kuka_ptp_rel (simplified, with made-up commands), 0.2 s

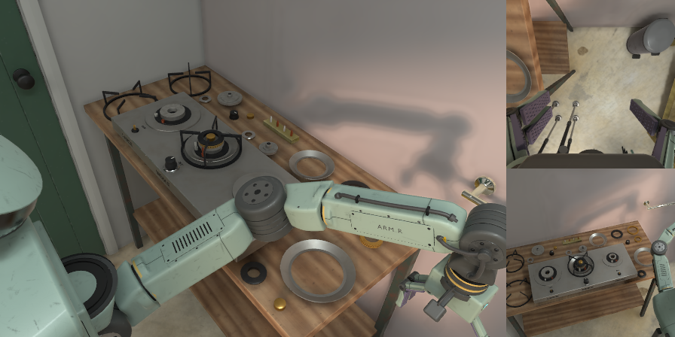R joints 3 107 78 65 -101 -108 -72, 707 -367 158, 0 0 -100, 0 -100 0, 120. Torso joints 609. Base. Camera 219 -454 840, 47 59 -65, 79 -61 1

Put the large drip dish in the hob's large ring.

PTP_REL {A1 -4.25, A2 0.16, A3 -2.68, A4 4.54, A5 -1.15, A6 0.13, A7 -3.54}
GRIP(79.9)
